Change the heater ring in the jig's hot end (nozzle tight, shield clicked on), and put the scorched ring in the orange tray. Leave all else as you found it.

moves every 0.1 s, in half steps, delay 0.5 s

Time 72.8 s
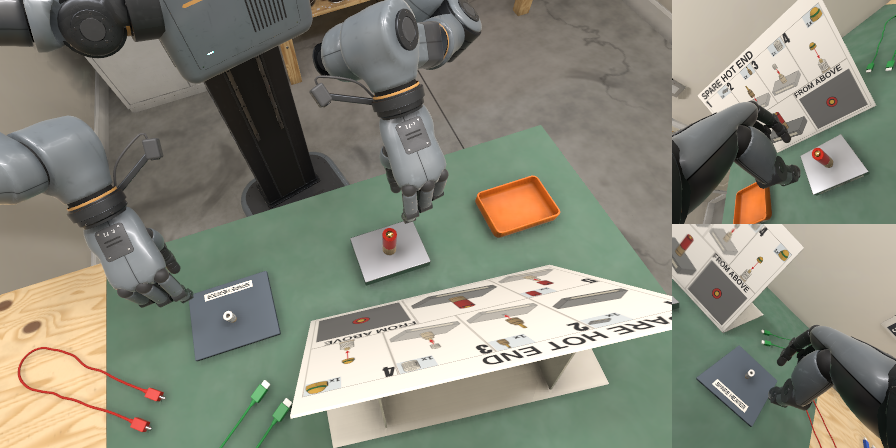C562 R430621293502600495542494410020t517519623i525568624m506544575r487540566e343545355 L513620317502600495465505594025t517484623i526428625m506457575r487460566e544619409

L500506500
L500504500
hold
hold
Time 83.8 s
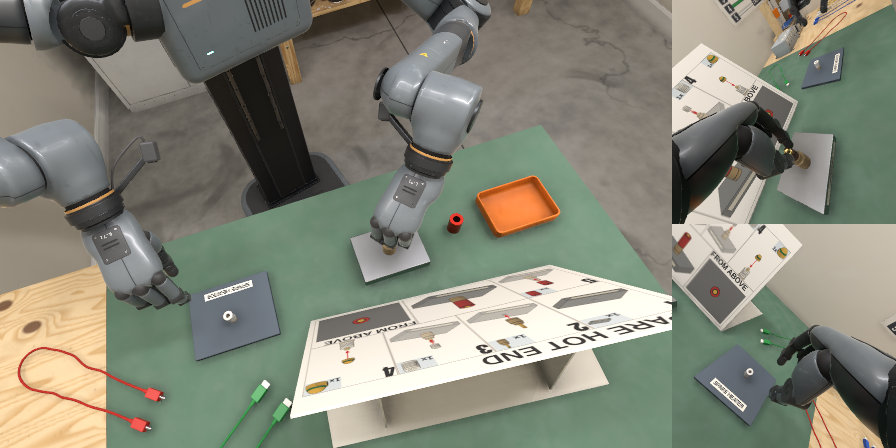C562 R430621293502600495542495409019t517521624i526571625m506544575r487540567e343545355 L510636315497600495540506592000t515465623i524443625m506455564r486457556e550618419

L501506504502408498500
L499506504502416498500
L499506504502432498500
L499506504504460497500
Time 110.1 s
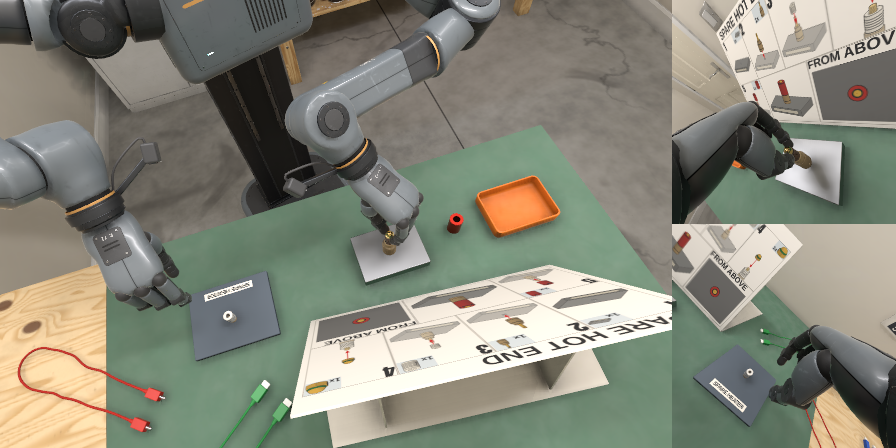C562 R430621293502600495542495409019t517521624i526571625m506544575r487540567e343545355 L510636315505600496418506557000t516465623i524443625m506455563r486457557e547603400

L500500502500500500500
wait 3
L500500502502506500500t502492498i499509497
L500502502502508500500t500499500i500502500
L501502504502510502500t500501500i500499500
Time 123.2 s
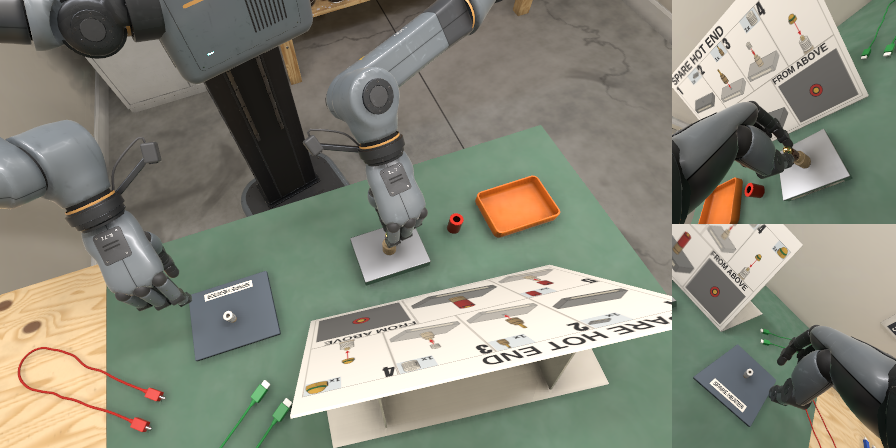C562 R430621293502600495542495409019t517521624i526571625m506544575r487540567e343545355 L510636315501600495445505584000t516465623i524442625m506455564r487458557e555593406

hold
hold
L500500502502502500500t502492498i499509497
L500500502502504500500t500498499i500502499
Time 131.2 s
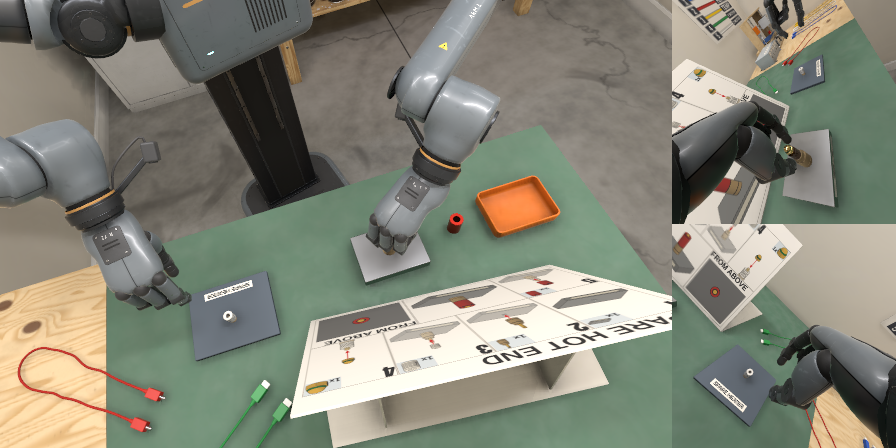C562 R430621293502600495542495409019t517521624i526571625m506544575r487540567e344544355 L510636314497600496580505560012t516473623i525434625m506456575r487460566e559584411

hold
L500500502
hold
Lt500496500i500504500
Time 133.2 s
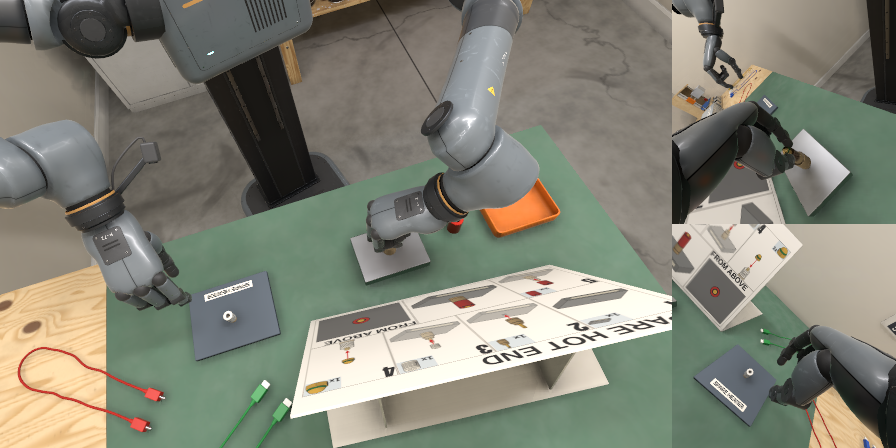C562 R430621293502600495542495409019t517521624i526571625m506544575r487540567e344544355 L510636314494600500599506510000t516466623i524442624m506456572r487460564e553587401

L502500500498470500500t501491497i499510496m500500497r500499497
Lm500500497
Lm500499498
Lm500499498r500499499
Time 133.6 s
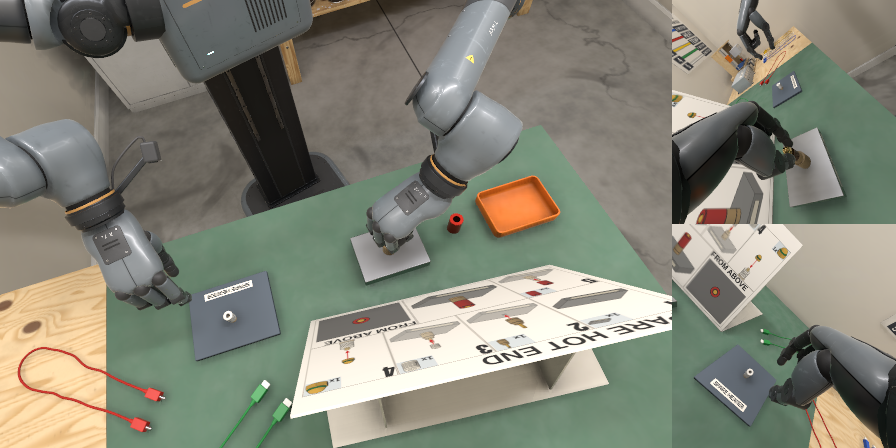C562 R430621293502600495542495409019t517521624i526571625m506544575r487540567e344544355 L510636314496600498581504558001t517466623i525442625m506456568r487460561e560584413

L502498500500492500500
L502498500500470500500
L502498500500450500500
L502498500500440500500
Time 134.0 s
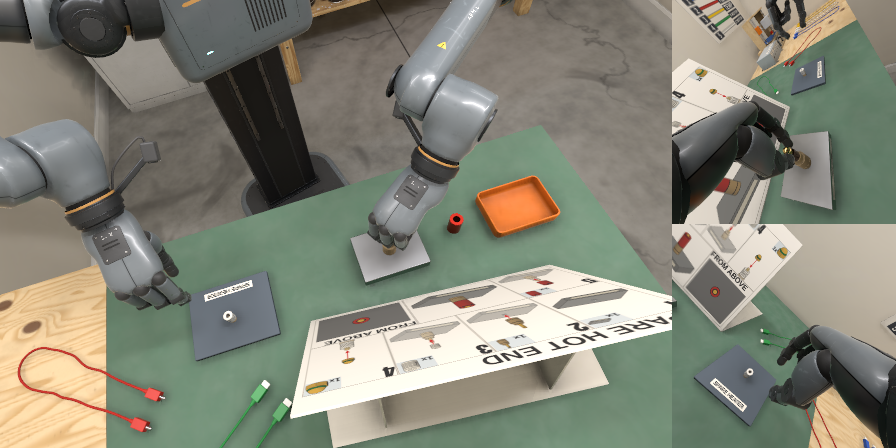C562 R430621293502600495542495409019t517521624i526571625m506544575r487540567e344544355 L510636314496600496568505573000t516466623i524442624m506456565r487459558e561583416

L502498502500440500500
L502498502500446498500e501512504
L502498500500452498500
L500500500500460500500
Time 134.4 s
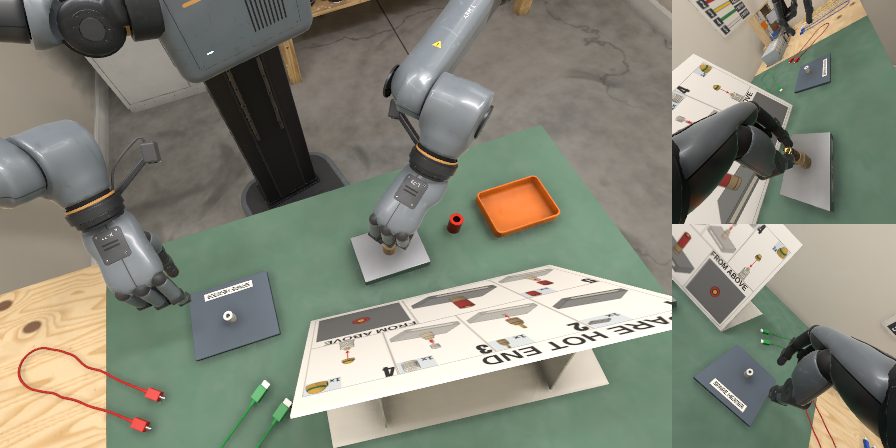C562 R430621293502600495542495409019t517521624i526571625m506544575r487540567e344544355 L510636314497600496557505582000t516465623i524442624m506455563r487458557e562582418

L500500502500468500500
L500500502500474500500
L500500500500480500500
L498500500500490500500
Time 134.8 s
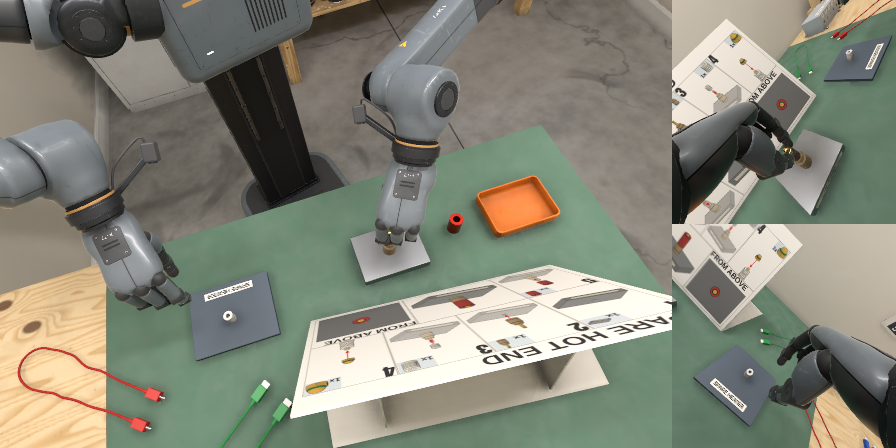C562 R430621293502600495542495409019t517521624i526571625m506544575r487540567e344544355 L510635315499600495518505598000t516465623i524442624m506455563r487458557e562585419

L498498500
L500496500t503492498r500499499
L500496500
hold
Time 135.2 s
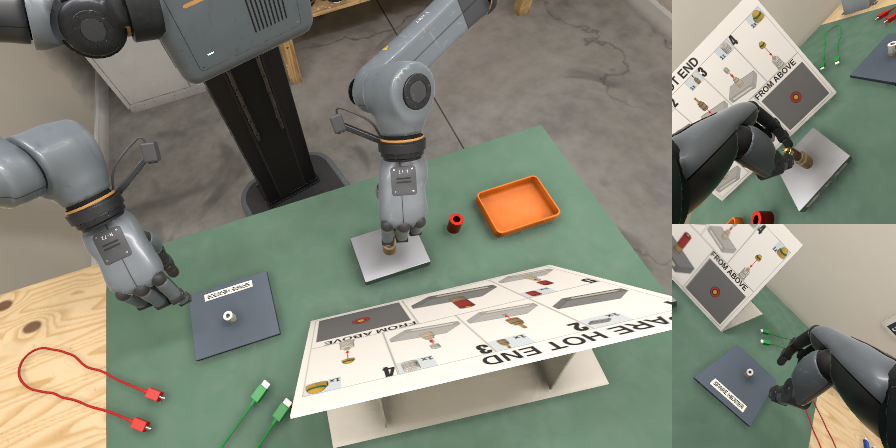C562 R430621293502600495542495409019t517521624i526571625m506544575r487540567e344544355 L511635315500600495495505600000t516465623i524443624m506455563r487458557e561587417

hold
L507488503
L516478509500502500500t503493498i499507497
L542484521500506500500t503494499i499507498e517472542
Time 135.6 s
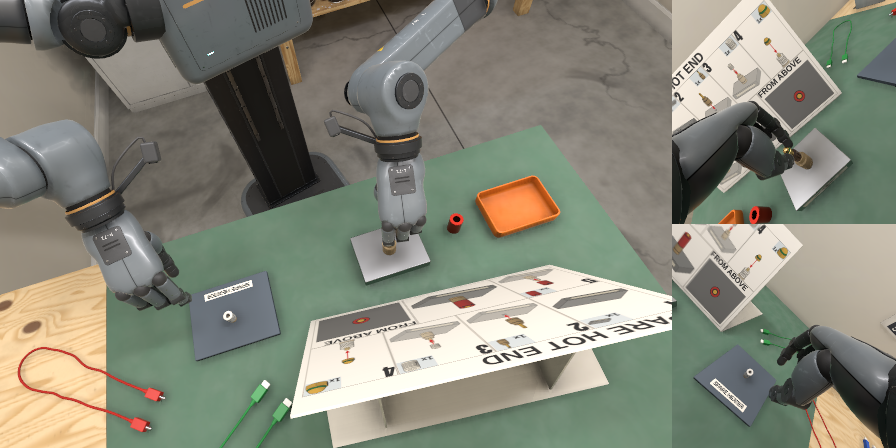C562 R430621293502600495542495409019t517521624i526571625m506544575r487540567e344544355 L510635315500600495492505600000t516465623i524443624m506455563r486458556e561587417

L569494535500508500500i499506498
L587498544500510500500t502495499
L595500547500512500500i500505498r500500501
L595500547500514500500
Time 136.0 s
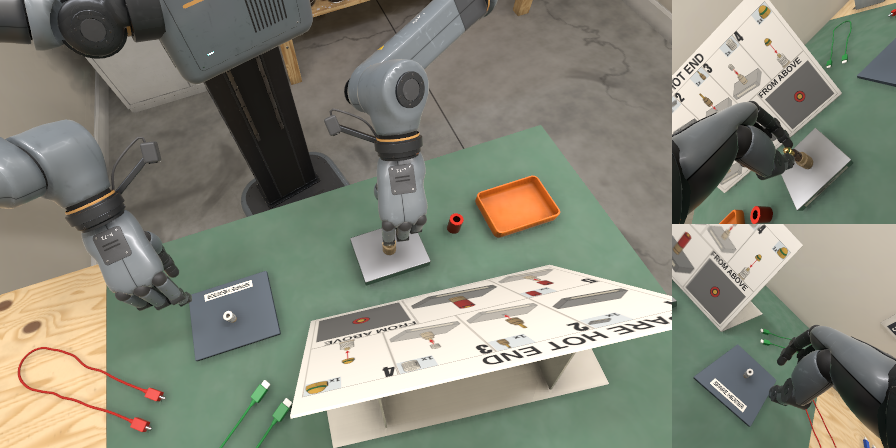C562 R430621293502600495542495409019t517521624i526571625m506544575r487540567e344544355 L511633315500600495492506600000t516466623i524443624m506455563r486457556e562586418

R502500502e493516493 L595502547500514502500m500500501
R517502505500498500500 L595502547500512502500
R534502508e467646451 L595502547500512500500
R555504511500496500500 L591508544502510500500
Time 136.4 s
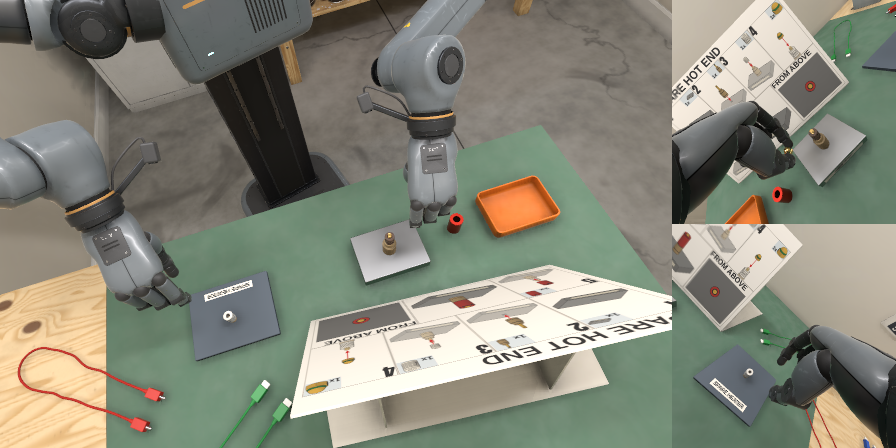C562 R430621293502600495542495409019t517521624i526571625m506544575r487540567e344544356 L527631323500600494499506600001t517466623i524443624m506455563r486457556e566579435

R580502519500492500500 L586514542502510500500
R598502526500492500500 L591524544502510500500
R607502531498490500500 L595530545500510500500
R611502532498488500500 L593536545500508500500
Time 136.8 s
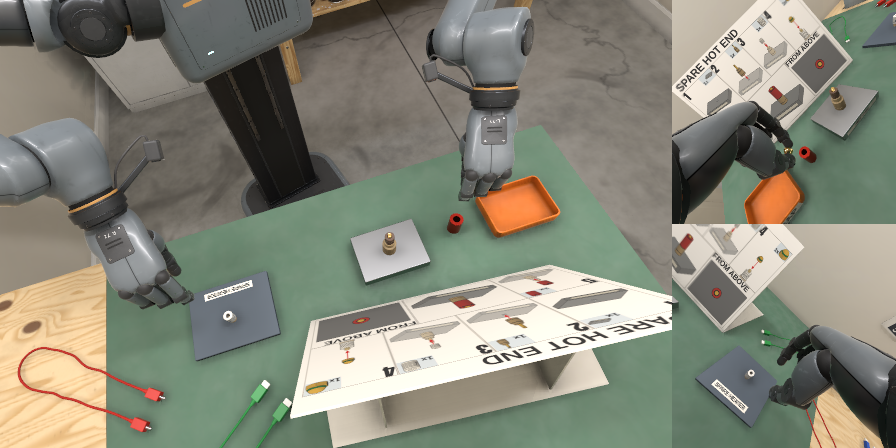C562 R432621294502600495543495410019t517521624i526571625m506544575r487540567e339560350 L548632333499600494509506599001t517466623i524442624m506455564r486457557e566571450

R609502530500490500500 L589538544500508500500e499502506
R604504529500490500500 L582538541500508500500
R604504529500490500500 L578538540502508500500t501495499m500500501r500500501
R604504529500490500500e602526469 L560532532502506500500
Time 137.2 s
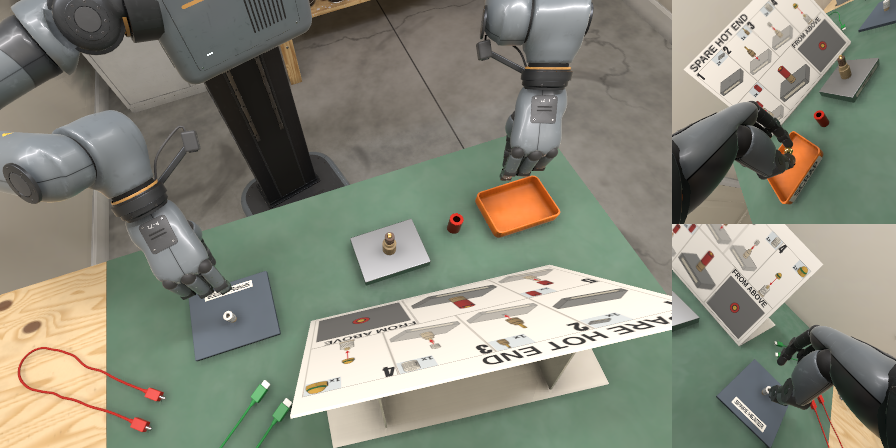C562 R450622298503600496547495412019t517521624i526571625m506544575r487540567e351586334 L567636343499600495517505598001t517466623i524442624m506455564r486457557e565569456

R604502529500490498500e604522478 L542520521
R602502529500490498500e601514485 L520508511i500504499
R602504527500490498500e600508491 L505502503
R593512525498492498500e589508499
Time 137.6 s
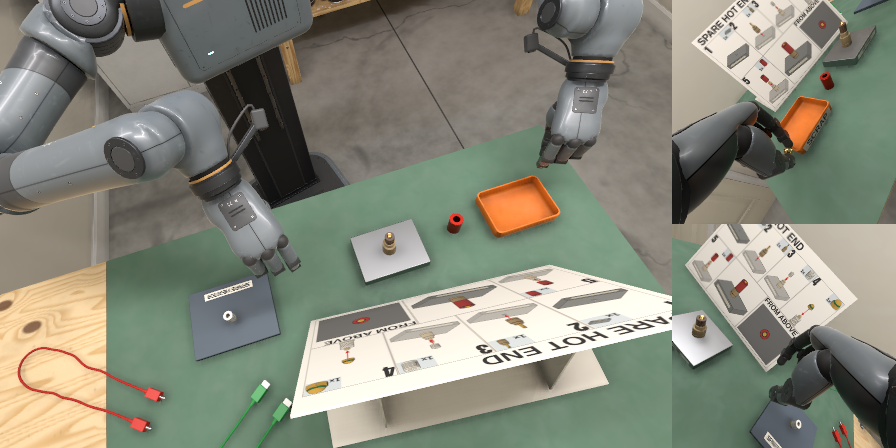C562 R473623305503600496554495416019t517521624i526571625m506544575r487540567e373595322 L586644352499600494522506597001t517466623i524442624m506455564r486457557e565571457

R581522523498492498500 L500500500500502500500t501494498i499506498
R551528514
R519530503
R500524498
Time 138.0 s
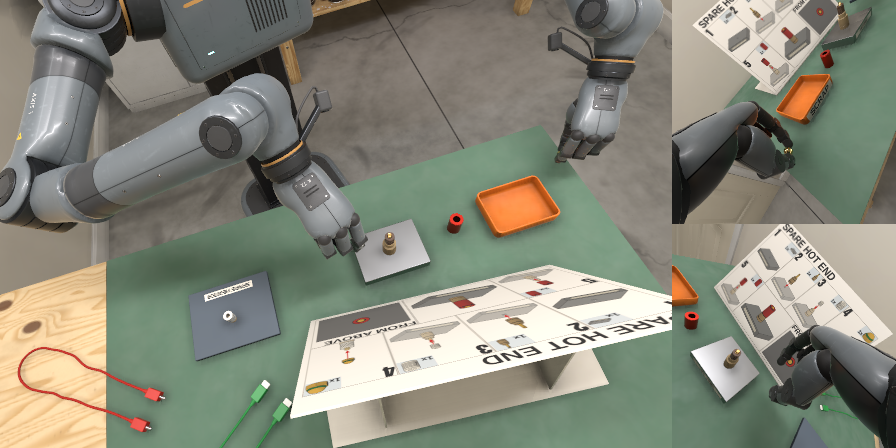C562 R496623311503600496560495420019t517521624i526571625m506544575r487540567e396598319 L594648356499600495524505597001t517466623i524442624m506455565r486457558e565573457

R496514499
R498508500
hold
hold
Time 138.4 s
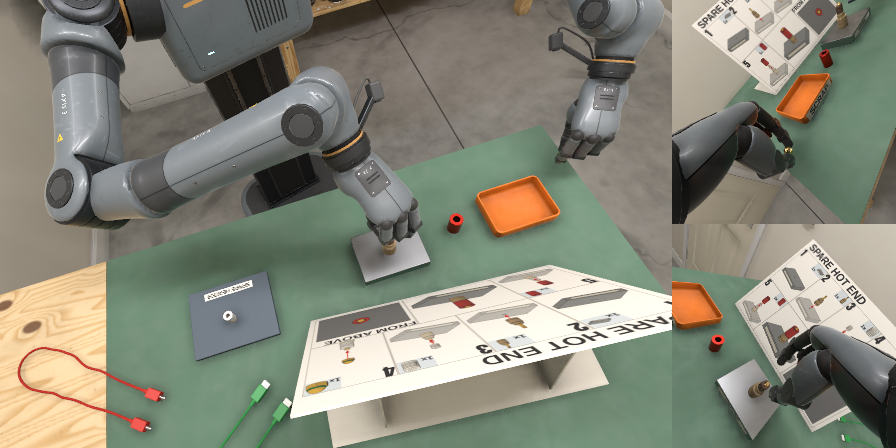C562 R511628315503600495564495423019t517521624i526571625m506544575r487540567e406600320 L594648356498600495525505597001t517466623i525442625m506455565r486457558e565573456

hold
hold
hold
R496516499t500502500i500498500
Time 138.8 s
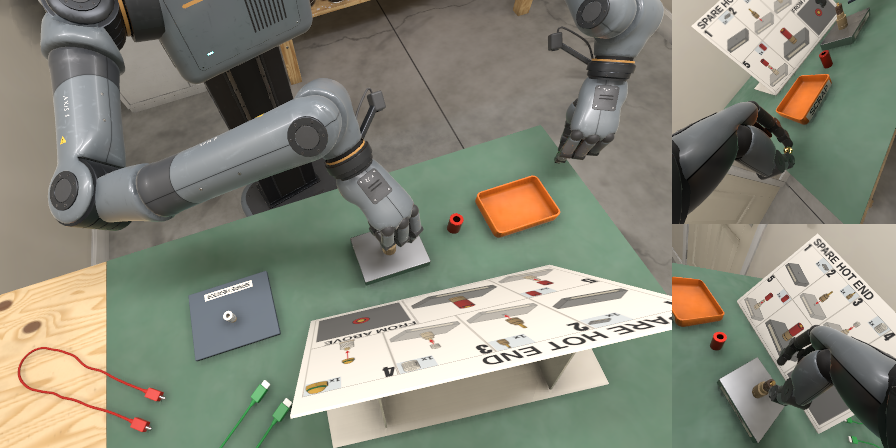C562 R511631315503600495564494423019t517521624i526571625m506544575r487540567e406601320 L594648356499600495525505597001t517466623i525442625m506455565r486457558e565573456

R494530499t500506500i500495500
R494536499
R494532499t500506500i500495500
R496518501t500505500i500495500
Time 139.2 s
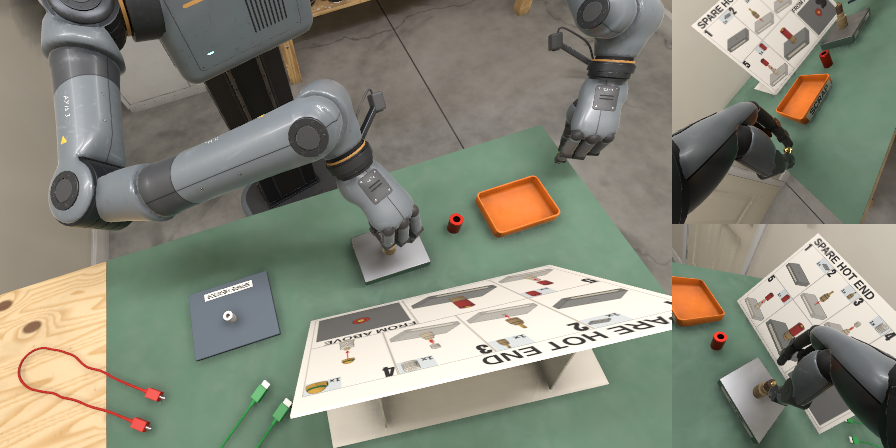C562 R511631315504600495564494423019t517521624i526571625m506544575r487540567e406601320 L594648356499600495525505597001t517466623i525442625m506455565r486457558e565573456

R498506502t500505500i500495500
Rt500505500i500494500
Rt500505500i500494500
Rt500503500i500494500
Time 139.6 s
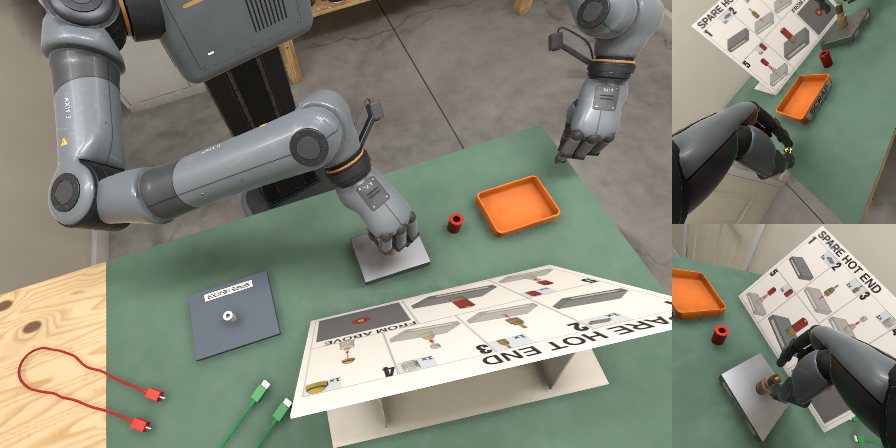C562 R510638315503600495564494423011t517527624i525566625m506544575r487540567e404603320 L594648356499600495525505597001t517466623i525442625m506455565r486457558e565573456

Rt500503499i500497499r500500499
Rt501507497i500493497m500500498r500501498
R500498500t501512496i499490496m500500497r500500497
R500484500i499490496r500500497e502502502
